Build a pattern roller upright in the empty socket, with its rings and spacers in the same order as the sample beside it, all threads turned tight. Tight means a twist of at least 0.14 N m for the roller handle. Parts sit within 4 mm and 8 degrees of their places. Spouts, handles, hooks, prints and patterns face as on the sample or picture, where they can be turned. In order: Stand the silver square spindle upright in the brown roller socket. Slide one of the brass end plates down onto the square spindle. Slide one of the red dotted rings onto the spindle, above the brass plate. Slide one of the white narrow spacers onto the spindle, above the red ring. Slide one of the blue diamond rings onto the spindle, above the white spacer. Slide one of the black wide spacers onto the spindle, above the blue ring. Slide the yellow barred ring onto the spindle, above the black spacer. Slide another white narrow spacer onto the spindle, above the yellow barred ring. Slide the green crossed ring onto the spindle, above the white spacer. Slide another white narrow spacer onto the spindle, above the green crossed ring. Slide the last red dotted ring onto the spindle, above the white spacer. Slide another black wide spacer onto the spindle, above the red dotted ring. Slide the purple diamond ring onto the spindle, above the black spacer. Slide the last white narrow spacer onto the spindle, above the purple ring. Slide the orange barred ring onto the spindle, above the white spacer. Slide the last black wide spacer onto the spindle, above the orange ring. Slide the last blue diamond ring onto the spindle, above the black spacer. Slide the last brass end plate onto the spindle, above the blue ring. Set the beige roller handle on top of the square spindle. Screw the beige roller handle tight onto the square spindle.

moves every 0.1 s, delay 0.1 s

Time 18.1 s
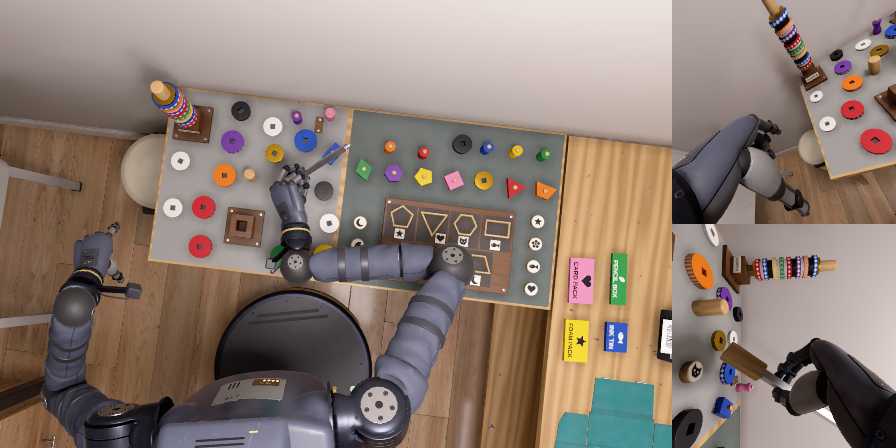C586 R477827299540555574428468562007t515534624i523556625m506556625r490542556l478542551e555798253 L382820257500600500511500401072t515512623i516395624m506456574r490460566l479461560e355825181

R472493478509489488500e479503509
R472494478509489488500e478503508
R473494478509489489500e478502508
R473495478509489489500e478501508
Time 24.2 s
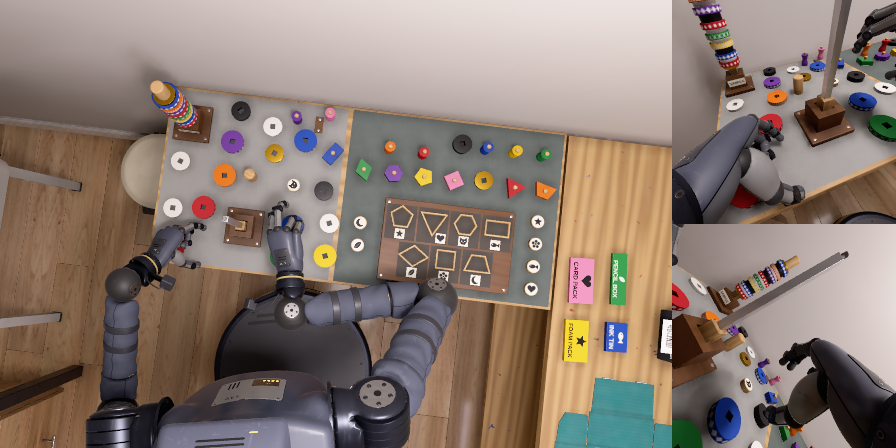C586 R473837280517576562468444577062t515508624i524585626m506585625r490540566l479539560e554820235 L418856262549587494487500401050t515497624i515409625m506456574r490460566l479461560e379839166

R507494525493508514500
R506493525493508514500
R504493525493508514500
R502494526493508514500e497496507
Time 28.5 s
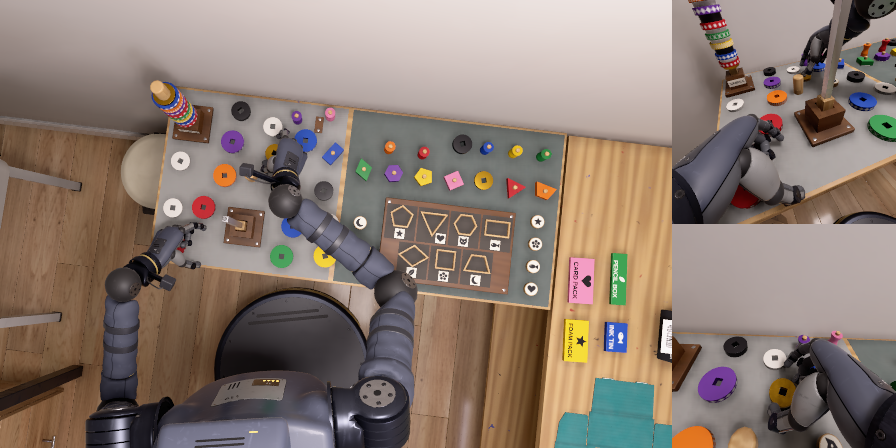C586 R460857321456587522545500589039t515510618i515584620m506544574r490540566l479539559e533826237 L418856262549587494487500401050t515497624i515409625m506456574r490460566l479461560e379839166

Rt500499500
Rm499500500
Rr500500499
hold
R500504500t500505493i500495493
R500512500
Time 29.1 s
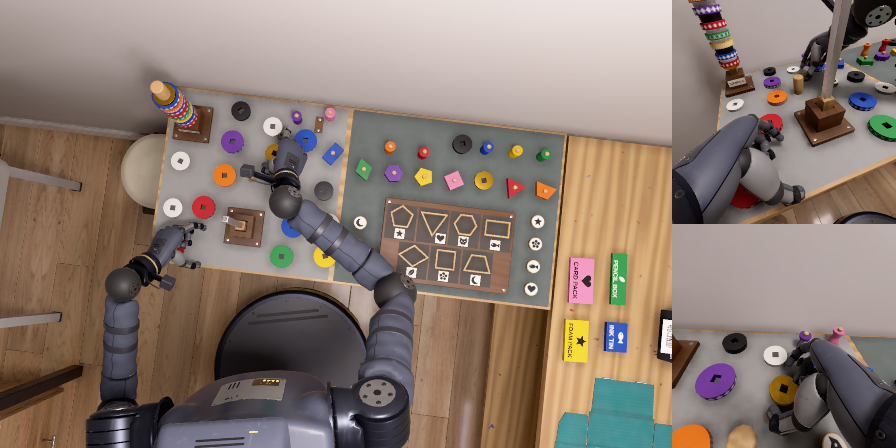C586 R460858321456587522545500589041t515508617i515585618m506543574r490540566l479539560e533827237 L418856262549587494487500401050t515497624i515409625m506456574r490460566l479461560e379839166

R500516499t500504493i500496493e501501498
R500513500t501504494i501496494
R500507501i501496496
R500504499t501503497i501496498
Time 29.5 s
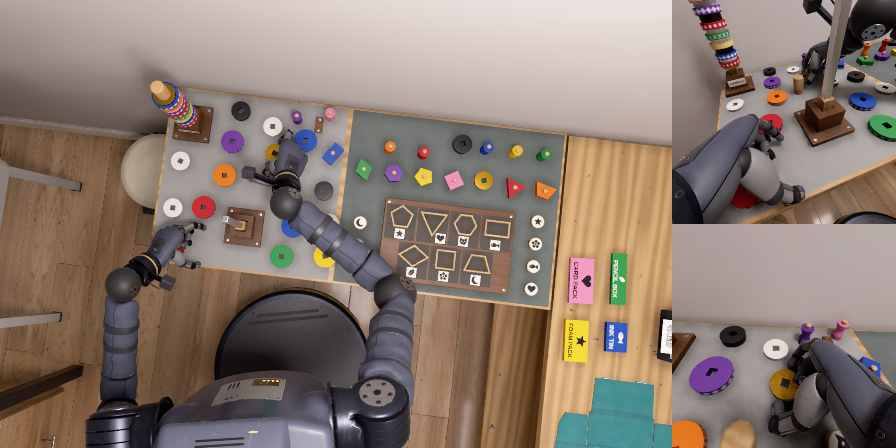C586 R460863321456587522545500589031t516515608i516578608m506543574r490540566l479539560e532827236 L418856262549587494487500401050t515497624i515409625m506456574r490460566l479461560e379839166

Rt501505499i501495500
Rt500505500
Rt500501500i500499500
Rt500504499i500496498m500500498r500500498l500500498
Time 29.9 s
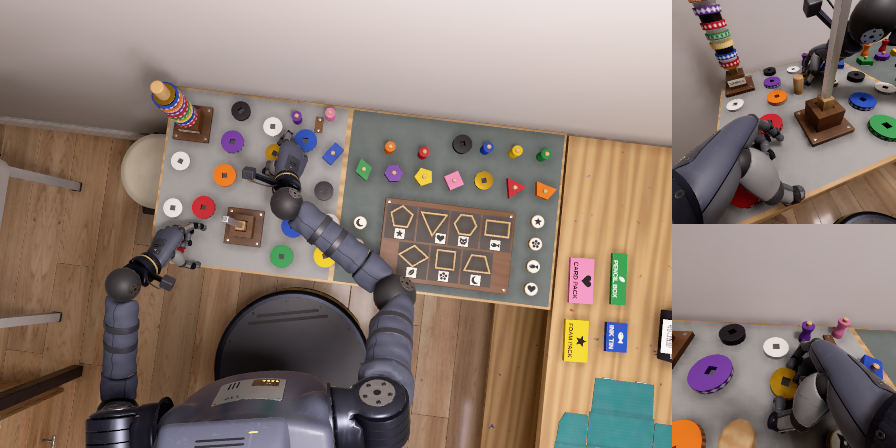C586 R460864321456587522545500589026t517518607i517575608m506543574r490540566l479539560e533827236 L418856262549587494487500401050t515497624i515409625m506456574r490460566l479461560e379839166

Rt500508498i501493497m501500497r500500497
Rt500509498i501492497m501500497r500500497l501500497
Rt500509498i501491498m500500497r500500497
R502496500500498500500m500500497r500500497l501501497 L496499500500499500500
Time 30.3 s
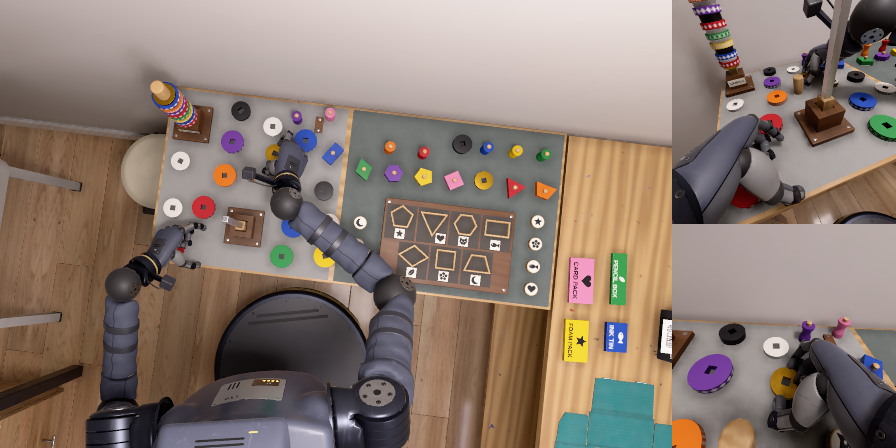C586 R460864321456587522545500589025t517519606i516575607m507544571r490540562l479539557e533827236 L418856262549587494487500401050t515497624i515409625m506456574r490460566l479461560e379839166

R506487499500494500500m500500497r500500497 L489498501500497500500
R512474496500490500500m500500497r500500497l500500498 L479498501500494500500
R518463492500487500500m500500497r500500497l500500498 L470499499500492500500
R519455489500486501500 L469500499500492500500
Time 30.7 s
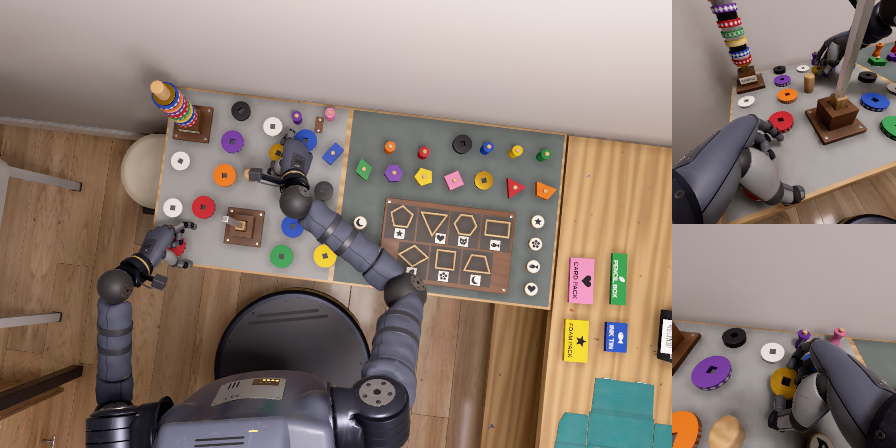C586 R465854319454587516533500594025t516519607i516575608m506544567r491540559l479540554e542824237 L409856263549587497495500400050t515497624i515409625m506456574r490460566l479461560e377837163

R515451486500487501500m500500497r500501498l500501498e533479506 L475501499500494500500e498498492
R509450485500489500500e526478509 L485502500500497500500
R503450484500490500500e517480510 L494501500
R498451483500492500500m500501498r499501499l500501499e509483512
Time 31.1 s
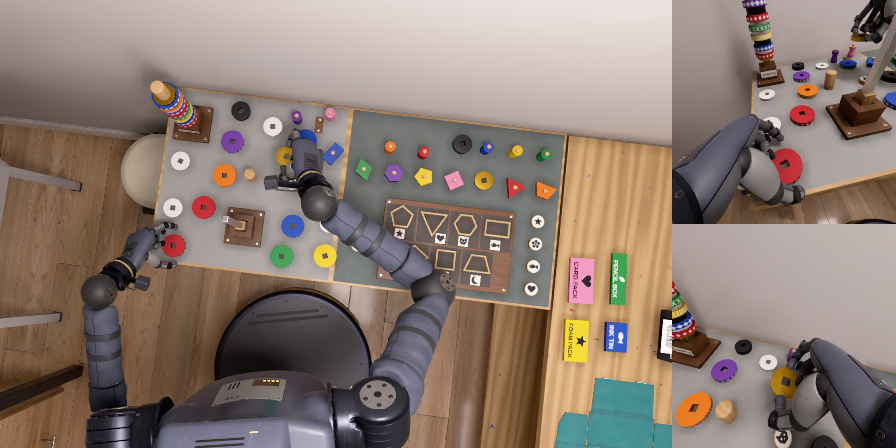C586 R470833312451587508516500599025t516519607i516575608m506544564r491541557l479541552e554815240 L401856263549587500501500400050t515497624i515409625m506456574r490460566l479461560e376837161

R493451481499495500500e501485514
R488452480499497500500e493486517
R483453478r500502499e486486519
R480456477e480487521
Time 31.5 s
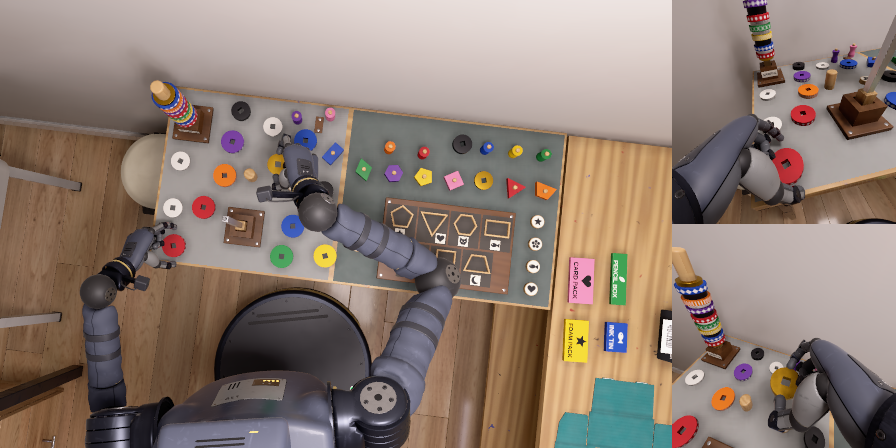C586 R464809302451587505511500599026t516519607i516575608m506545562r490543556l478542551e551809247 L401856263549587500501500400050t515497624i515409625m506456574r490460566l479461560e376836161

R477459475e475487522
R474464472e470487522
R471469470e466487520
R470477467
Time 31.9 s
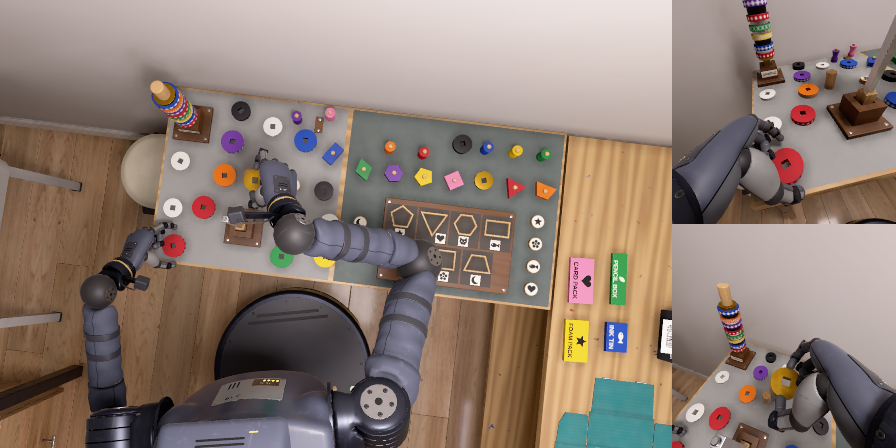C586 R454796291451587505511500599026t516519607i516575608m506545562r490543556l478542551e539804256 L401856262549587500501500400050t515497624i515409625m506456574r490460566l479461560e376837161

R470487463e469488514
R475497465e481484513
R483505473500500500500e492486509
R492507484e498492504
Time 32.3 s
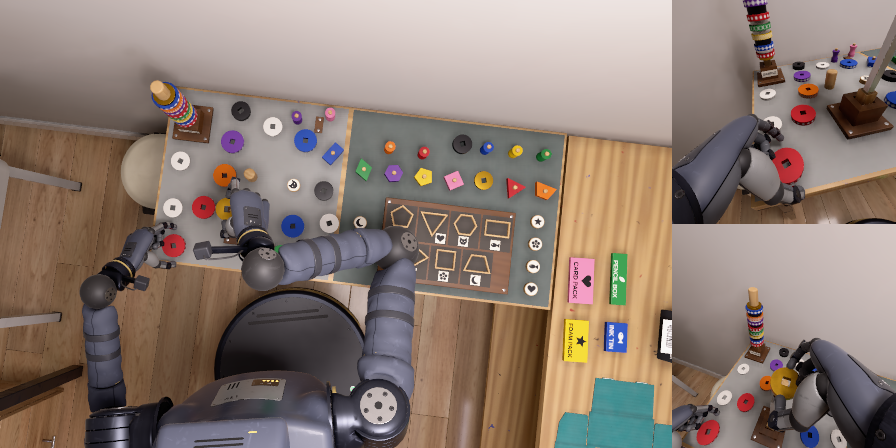C586 R443794276451587506511500599026t516519607i516575608m506545562r490543556l478542551e529798261 L401856262549587500501500400050t515497624i515409625m506456574r490460566l479461560e376837161

R498503494e501495502
R500501499e501500500
R500500500e500501500
hold
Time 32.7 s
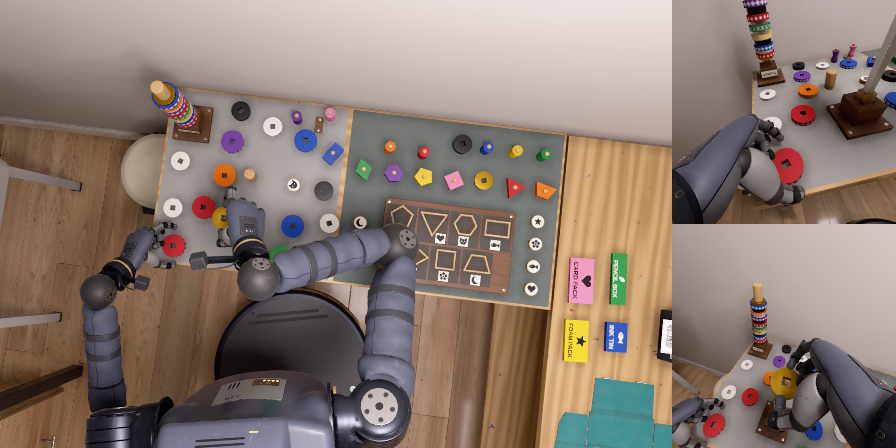C586 R443795274451587505511500599026t516519607i516575608m506545562r490543556l478542551e530797261 L401856262549587500501500400050t515497624i515409625m506456574r490460566l479461560e376837161

R500503500e502498500 L500504500500502500500t500497497i500505493
R500510500499502499500e506495501 L501511501500506500500t500494493
R500517501499503499500e507497500 L501515501500506500500t500495492i500504492
R500520501e508504497 L500512500i500504492
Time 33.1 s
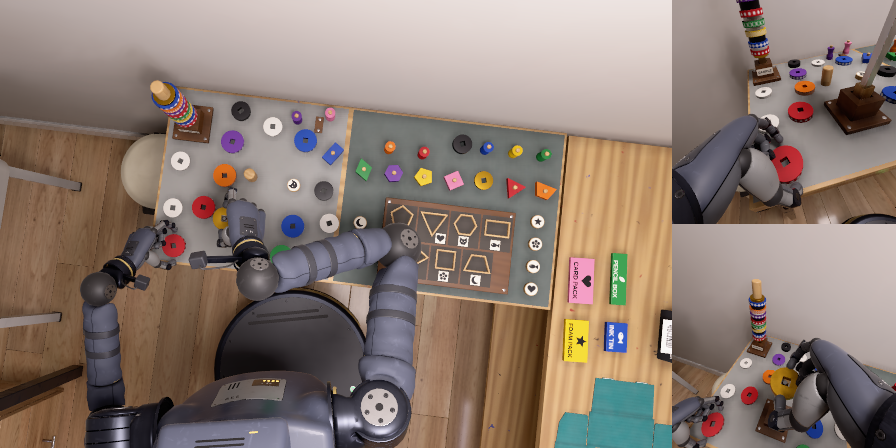C586 R443799275452588506513501599026t516519607i516575608m506545562r490543556l478542551e531796262 L402860263549587497495500400041t516491618i515415618m506456574r490460566l479461560e375836162

R500525500e509512493 L500508499t500495491i500505492
R500534499e511517489 L501506499t500494491i501505492
R500542499e512522485 Lt499494492i501505495
R501546500e514521484 Lt499499501i500502501
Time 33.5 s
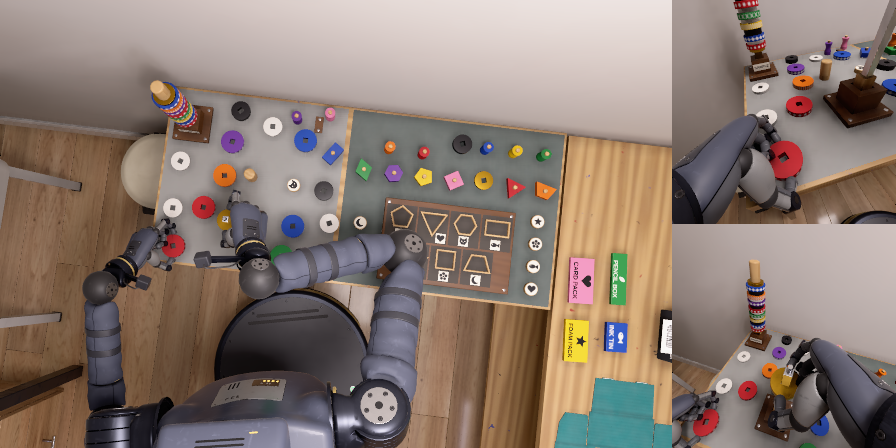C586 R442816274452588506513501599026t516519607i516575608m506545562r490543556l478542551e536803257 L402863262549587497494500400033t516486608i516420609m506456574r490460566l479461560e375836162

R501547500e513522482 L500500500t499496503i500505502m500500498r500500498l500500498
R501547500e511525479 Lt500492502i501510500m500500497r500500497
R500545499e509522480 Lt500490500i501510498m500500497r500500497l501500497
R500542500e508516484 Lt500490498m500500497r500500497
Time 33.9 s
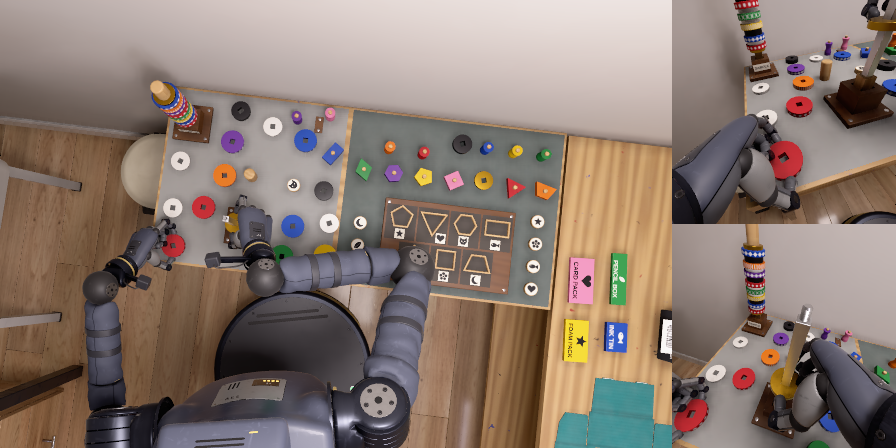C586 R443834274452588506513501599025t516519607i516575608m506545562r490543556l478542551e541813249 L402863262549587497494500400033t516486611i515421611m506456571r490460563l479461557e375836162

R500534500e506511488 Lm500500497r500500497l501499497
R500524500e504507492 Lm500500497r500500497
R500513500 Lt500490499m500500497r500500497l500500498
R500505500 Lm500500497r500499497l500500498
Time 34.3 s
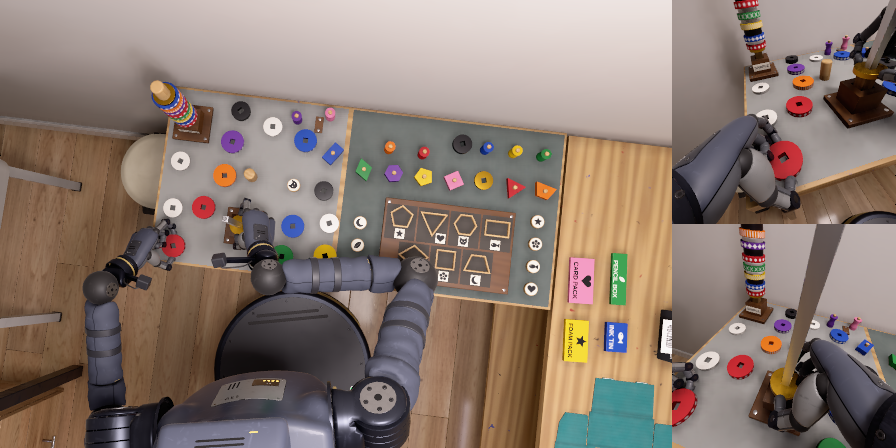C586 R443846274452588506513501599026t516519607i516575608m506545562r490543556l478542551e542816245 L402863262549587497494500400033t516486610i515421610m506456568r490460560l479460554e375836162

hold
Lt501490499m500500497r499499498l500499498
hold
Rt500504499i500495499 L501495500500502500500
R501498500t500500501i500499500 L503486501500503500500m500499498r500499499l500499499
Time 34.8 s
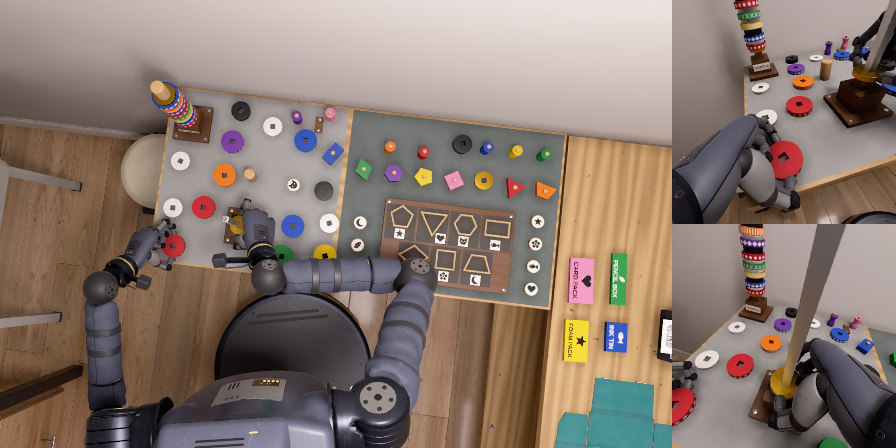C586 R443846274452588506514501599026t516519606i516575608m506545562r490543556l478542551e542816245 L402863262549587497494500400033t516486611i515421610m506456564r490459557l479459552e375836162

R506496500t499499500i500501500 L506473502501505500500
R515495500t499497501i500503500 L510461502500507500500
R527493503t499496502i499504501 L514454503500508500500
R537490509t500493508i499509510m500499503r500498502l500499501e537484494 L516452504500507500500
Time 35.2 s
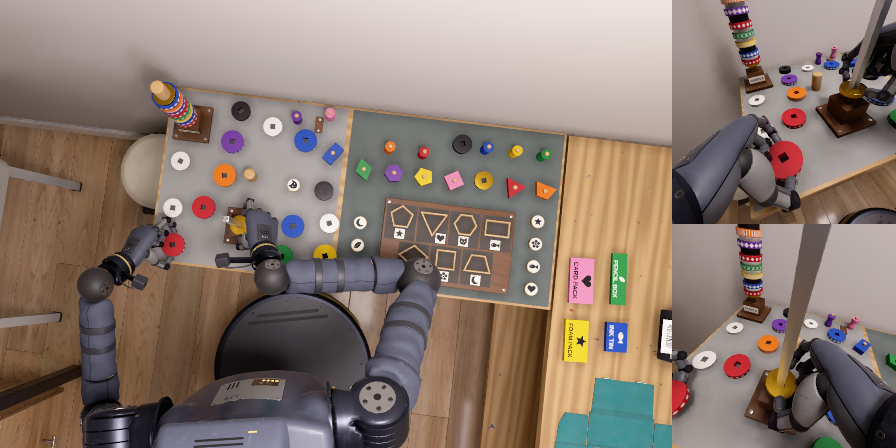C586 R447844275452588506514501599029t516517607i516577608m506545562r490543556l478542551e549815243 L405849263548587493485500401033t516486611i515421610m506455562r490458556l478458551e369835170

R541488519t499491513i499508514m500499506r500499504l501497503e540478495 L519452504500507500500
R539488529t499492511r500497504l501498505e536475496 L520453505500508500500
R535489535i500503505m500500506r500499506 L521454506499508499500
R533489538t499499501m500500506r500499503 L522455507499507499500
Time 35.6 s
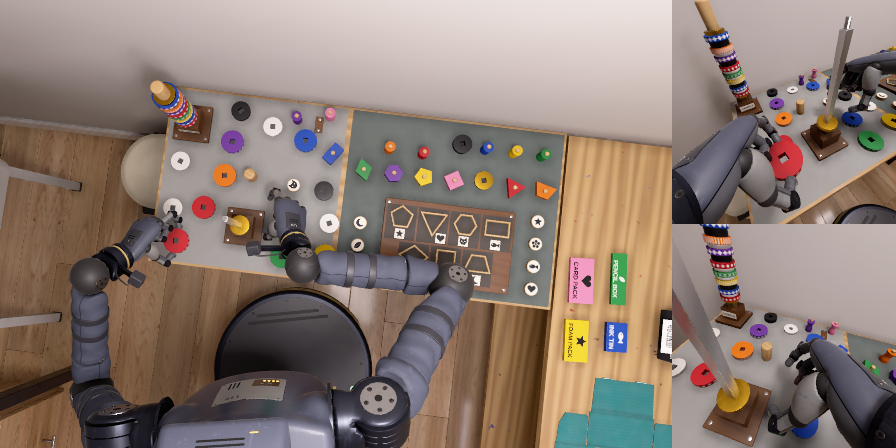C586 R464839285452588506514501599043t515507620i515586622m506544568r490541560l479539555e565804242 L413828265547587488474500403033t516486611i515421610m506455562r490458556l478458551e365832187

R534490536m500500505r500500502l500500502 L523455507500507500500e504489550
R536489533t500499500r500500502 L525455507500506500500
R533490527l500500502 L527457507500506499500e503478550
R526493520m500500501r500500502 L529459508500506499500e499473547
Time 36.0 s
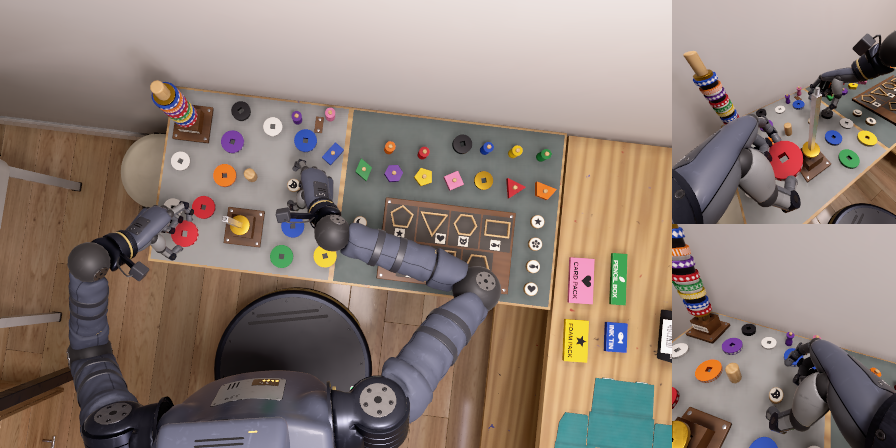C586 R479835300452588506513501599045t514506621i515588623m506543574r490540564l479539558e574796239 L424809268546587483465500406033t516486611i515421610m506455562r490458556l478458551e366825210

R515496511t499500501r500500502l500500502 L531463509500505500500e501470545
R506498504500500500500t499500500 L534468510e506472541
L533480510e513482530
R500500500 L527494507
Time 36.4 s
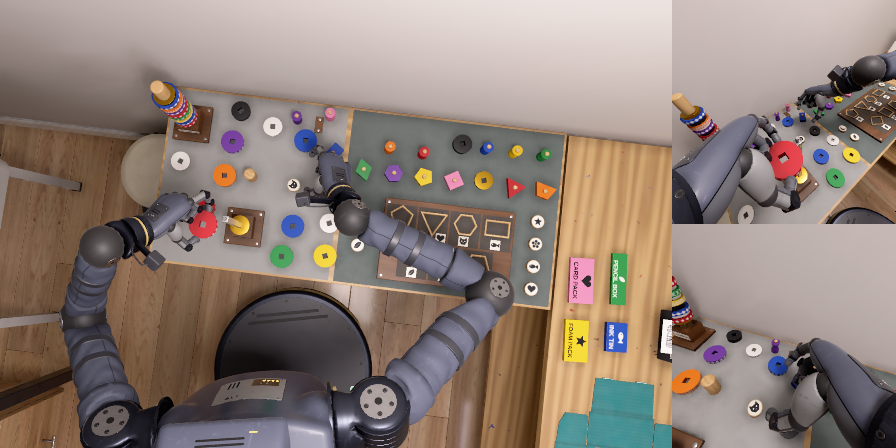C586 R485833305452587505513501599045t514506621i515588623m506543574r490540566l478539560e576793238 L440793273544587480460499409033t516486611i515421610m506455562r490458556l478458551e369813227

L518501504
hold
hold
L499500500
